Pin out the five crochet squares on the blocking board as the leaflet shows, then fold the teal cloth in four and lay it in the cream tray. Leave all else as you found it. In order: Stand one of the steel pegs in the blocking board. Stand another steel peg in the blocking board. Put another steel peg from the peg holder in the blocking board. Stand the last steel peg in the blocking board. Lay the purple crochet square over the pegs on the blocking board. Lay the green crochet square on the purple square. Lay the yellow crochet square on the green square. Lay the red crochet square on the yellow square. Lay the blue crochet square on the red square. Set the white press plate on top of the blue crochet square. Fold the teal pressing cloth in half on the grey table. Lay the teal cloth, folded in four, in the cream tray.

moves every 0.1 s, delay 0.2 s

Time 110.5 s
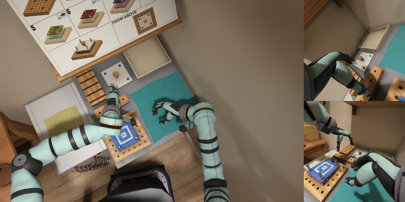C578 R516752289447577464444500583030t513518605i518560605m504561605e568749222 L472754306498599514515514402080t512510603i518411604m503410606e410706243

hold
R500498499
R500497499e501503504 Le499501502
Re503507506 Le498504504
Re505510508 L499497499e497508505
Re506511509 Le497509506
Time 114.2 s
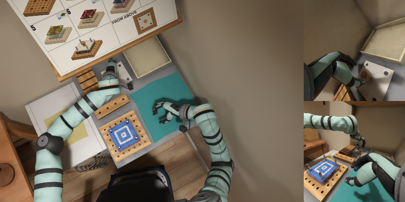C578 R516752290447577464444500583030t513518605i518560605m504561605e582769241 L468767343498599513515513402044t512488604i518432605m503429605e420725260

hold
L500500499m500501500
L500508499
L500516498
L499519498
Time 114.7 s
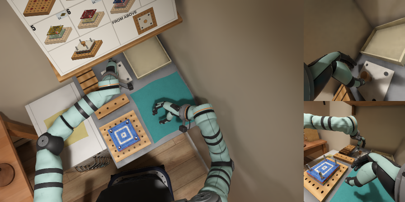C578 R516752290447577464444500583030t513518605i518560605m504561605e582769241 L469767343498599514515514402044t512489604i518433605m504432605e420725260

L499518499
L500510499
hold
hold
hold
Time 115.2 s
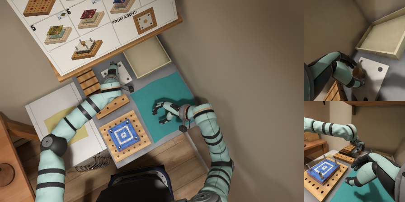C578 R516752290447577464444500583030t513518605i518560605m504561605e582769241 L469776343498599514515514402044t512489604i518433605m504432605e422729259

hold
hold
L498498498
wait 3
Lt500495500i500505500m500505500
hold
Lt500495500i500505500m500505500
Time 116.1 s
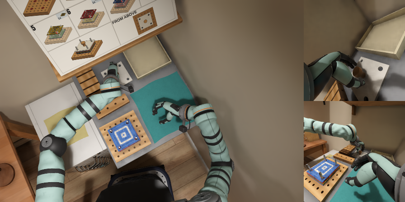C578 R516752290447577464444500583030t513518605i518560605m504561605e582769241 L468776343498599514515514402044t512489604i518433605m504433605e421729258

Lt500496500i500505500m500505500
Lt500496500i500505500m500505500
Lt500496500i500506500m500505500
Lt500496500i500506500m500505500
Lt500496500i500506500m500505500
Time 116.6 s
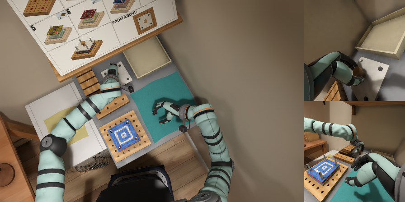C578 R516752290447577464444500583030t513518605i518560605m504561605e582769241 L468776343498599514515514402028t513482605i518441605m504441605e421729258

Lt500500499i500501500m500505500
Lt500499500i500502500m500501500
Lt501492498i500506498m500501499
Lt501485497i500510497m500503498
Lt501486497
hold
L499490498
L499477498
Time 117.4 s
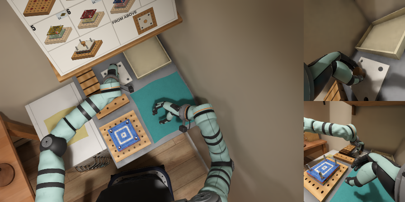C578 R516752290447577464444500583030t513518605i518560605m504561605e582769241 L468776343498599514515514402021t512479604i518445606m503446605e421729258

L500467495t502486497i499509497m500503499
L502463487e490485503
L503466475t502485496i499511497m500504499e485488500
L505474460499501500500t502483495i499512496e481496496
L507478450e480499495
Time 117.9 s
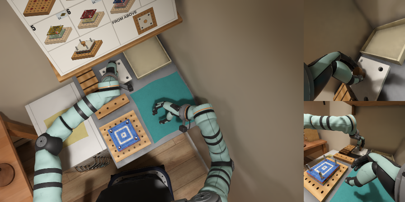C578 R516752290447577464444500583030t513518605i518560605m504561605e582769241 L469764340498599514515514402021t512479605i518445605m503446605e418725259

L507480447499501500500e483499496
L507481447499501500500m501505498e488498496
L508484447499501500500e492496497
L509488445499501501500
L508493444499501501500
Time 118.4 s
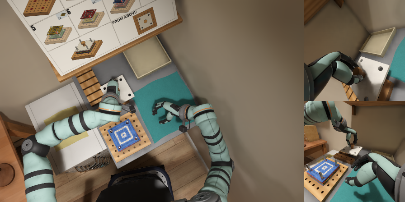C578 R516752290447577464444500583030t513518605i518560605m504561605e582769241 L472753318499599514513514402020t513479604i518445605m503446605e408723257

L508496444
L509498445499501500500
L508499449
L507499456e511467509
L504499470e510468507
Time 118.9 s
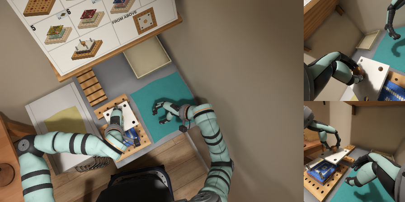C578 R516752290447577464444500583030t513518605i518560605m504561605e582769241 L478749286499599515511515402020t513479604i519446605m504446605e407719257

L501498486e504484503
Le501497500
hold
hold
L500500498499500500500
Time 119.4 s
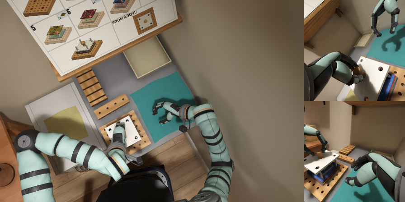C578 R516752290447577464444500583030t513518605i518560605m504561605e582769241 L480749273499599514511514402020t513479604i519446605m504446605e410707260

L500502499
L500504499499500501500
L499504499498500501500
L499503499
L499503499
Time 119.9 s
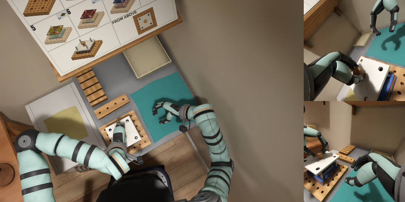C578 R516752290447577464444500583030t513518605i518560605m504561605e582769241 L480750273498599512511513401020t513479604i519446605m504446605e411708260

L500504499499500500500
L500504499
L499504499
L499504498
L499504498
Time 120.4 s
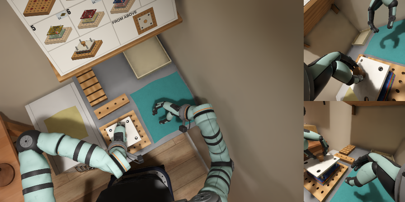C578 R516752290447577464444500583030t513518605i518560605m504561605e582769241 L480753273498599510511510401020t513479604i519446605m504446605e411711260

L500503499
L500503499
L499504499
L499504498
L500504498
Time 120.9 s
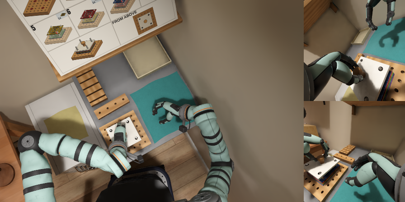C578 R516752290447577464444500583030t513518605i518560605m504561605e582769241 L480756273498599510511510401020t513479604i519446605m504446605e410713259

L500503499
L499503499t503483495m500504498
L499504498
L500504498
L500504499
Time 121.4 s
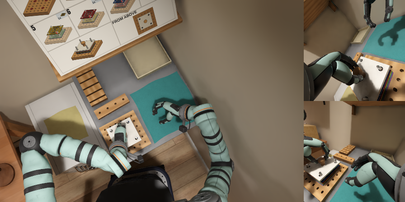C578 R516752290447577464444500583030t513518605i518560605m504561605e582769241 L480759273498599510511510401020t513479604i519446605m504446605e410716259

L500504499
L499503499
L499503498
L499504498
L500504499
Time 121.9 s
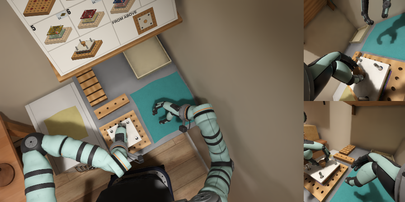C578 R516752290447577464444500583030t513518605i518560605m504561605e582769241 L480762273498599510511510401020t513479604i519445605m504446605e410719258

L500503499
L499498499
hold
hold
hold
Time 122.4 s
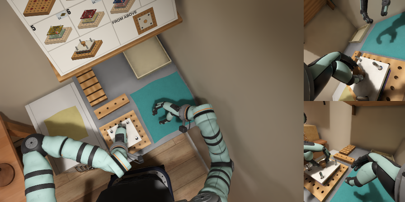C578 R516752289447577464444500583030t513518605i518560605m504561605e582769241 L480763273498599510511510401020t513479604i519445605m504446605e410720258

hold
hold
hold
Re490505501
hold
hold
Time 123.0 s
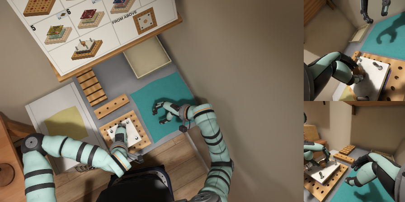C578 R516752290447577464444500583030t513518605i518560605m504561605e582769241 L480763273498599510511510401020t513479604i519445605m504446605e410720258

hold
Rt500499500i500501501 Lt501491498i499506498m500502499
Lt499500500i500501500m500501500
Ri500501500m500501500 Lt500501500i500499500m500499500
Lt500501500i500499500m500498500
Lt500502500i500498500m500497500
Lt500502500i500497500m500497500
Lt500506500i500493500m500493500
Lt500504500
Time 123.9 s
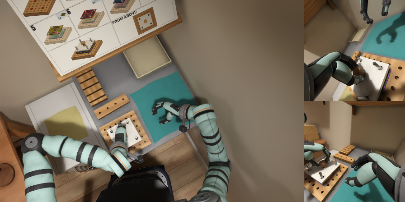C578 R516752290447577464444500583031t513517605i518562605m504562605e580770241 L480763273498599510511510401025t513481605i519443606m504444605e410720258

Lt500502500i499496500
hold
R503502503502501497500 L500492498
R511508510504502492500e499499502 L500480498
R516512515506502488500 L505475504
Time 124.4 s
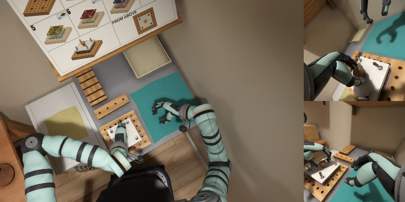C578 R516752290447577464444500583032t513517605i518562605m504562605e580770241 L480763273498599510511510401036t513485605i518436606m504437605e410720258

R518514518508503486500 L514478514499499499500
R519516519508504486500 L522486525497499499500
R520516519508504486500e495502501 L529496533497499499500
R519516519508503485500 L532505535497498499500
R519516519508503485500 L532511534497498499500
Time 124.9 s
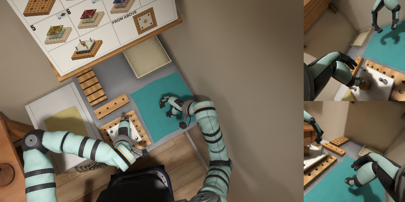C578 R525760299463590476448501585032t513517605i518562605m504562605e580769242 L486754280499600508512508401036t513485605i518436606m504437605e415713261

R519516519509504485500 L529520529498499499500
R518515519509504485500 L524533520499500498500
R517514517508503486500e491504498 L517538512499500498500
R515513515507503488500 L511533506
R510509511505502491500 L507523502
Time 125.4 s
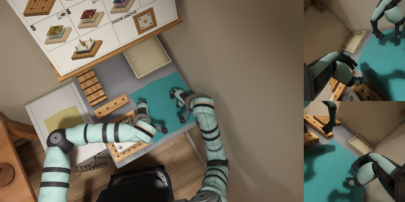C578 R536770311488599492454501589032t513517605i518562605m504562605e578770242 L502764297499600501515501401036t513485605i518436606m504437605e431723262

R504503504503501495500
hold
hold
L499499499
hold
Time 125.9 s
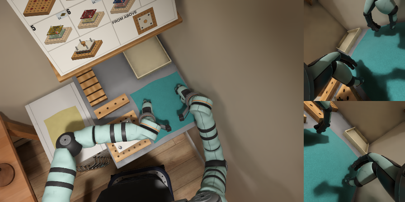C578 R541774316501600500456500590032t513517605i518562605m504562605e576771241 L506774299500600500515500401036t513485605i518436606m504437605e435729260

hold
R499498499
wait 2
R500505500 L500506499t500497500i500502500
R501513500 L501513500t500492499i500505499m500501500
R501514500 L501513500t500497500i500502500m500500501
R500511499 L500511499t500501500m500501501
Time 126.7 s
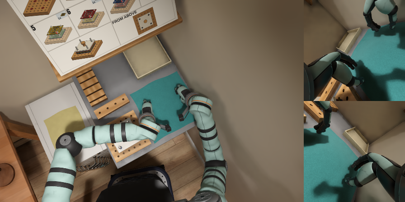C578 R541775316501600500457500590032t513517605i518562605m504562605e576772240 L506775299500600501515501401036t513485605i518436606m504437605e436730259

R499509499 L499510499m500501500
R499507499 L499508499
R499503499 L499503499
R499500499
hold
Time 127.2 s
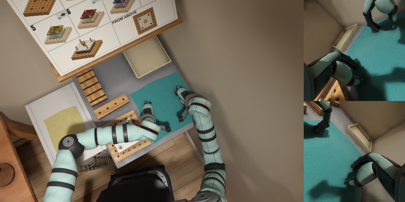C578 R542782317501600500457500590032t513517605i518562605m504562605e576773237 L506782299500600501515501401032t513483604i518439606m504438605e436733258

Lt499501500
Rt500503500i500498500m500498500 Lt500498500i500504500m500502500
Rt500505500i500496500m500496500 Lt500496500i500506500m500505500
Ri500496500m500496500
Rt500505500i500496500m500496500 Lt500496500i500506500m500505500
Rt500505500i500496500m500496500 Lt500496500i500506500m500505500
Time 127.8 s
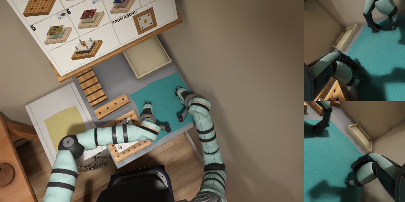C578 R542782316501600500457500590029t512519605i518560605m504560605e576773237 L506782299501600501515501401028t513482604i518441606m504440605e436733258

Rt501505500i500495500m500496500 Lt500496500i500507499m500505500
Rt501506499i500495500m500496500 Lt500496500i500507499m500505500
Rt500506499i500495500m500496500 Lt500496500i500506500m500505500
Rt500506500i500495500m500496500 Lt500496500i500505500m500505500
Ri500495500m500496500 Lt500495500i500505500m500505500
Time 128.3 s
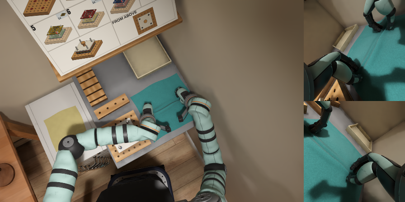C578 R542782316501600500457500590016t513525605i518553605m504553605e576773237 L506782299501600501515501401014t513477604i518450605m504449605e436733258

Rt500504500i500495500m500496500 Lt500495500i500506500m500505500
Rt500505500i500495500m500496500 Lt500495500i500506500m500505500
Rt500506500i500494500m500495500 L499502499t500495500i500507498m500505500
Rt500505500i500494500m500495500 Lt500494500m500505500
Rt500507499i500493498m500495500 Lt500495500m500505500
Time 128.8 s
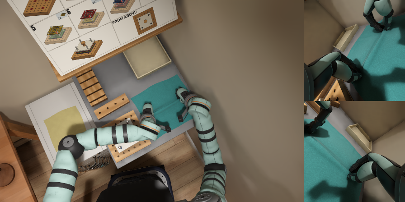C578 R542782316500600500457500590003t512530605i518546606m504547605e576773237 L506782299501600501515501401002t513472605i518458606m504456605e436733258

Rt500508499i500493498m500495500 Lt501488496i499505498m500503498
Rt501503499i500497499m500495500 Lt502478491i498512495m500507496
Rt501509497i499494498m500498499 Lt503471486i497516491m501509494
Rt502520492i498487494m500494496
Rt503530487i497482491m501492495 Li497516491
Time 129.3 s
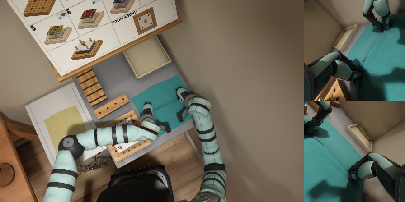C578 R542782316501600500457500590000t512532606i519542605m504542606e576773237 L506782299501600501515501401000t512467604i518462604m502460605e437733258

Rt504532485i498480489m501491495 Lm502509496
hold
Lm502510495
Ri498485492
Li497516491
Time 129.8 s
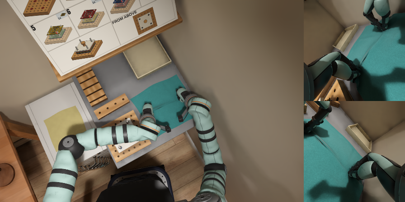C578 R542782317501600500457500590000t512536605i517536603m507543606e576773237 L506782299500600501515501401000t513466604i518462604m504460605e437733258

hold
R499498499 L499498499
R499487500501500501500 L498487500501499501500
R499474501503500502500e499496510 L498474501502499501500t504474487
R499466501503500501500e499493514 L499467501503500501500
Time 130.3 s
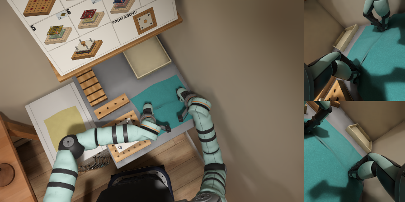C578 R542782317500600500457500590000t512536605i518537604m507543606e576773237 L506782299500600501515501401000t512466604i518463604m502461605e437733258

R498465500503500501500 L498465500503500501500
R498465501503500501500 L498465500503500502500
R498466502503500501500 L498466502503500502500
R497467505504500502500 L497467505504500502500
R494469509505499503500e496491518 L494470508506500503500
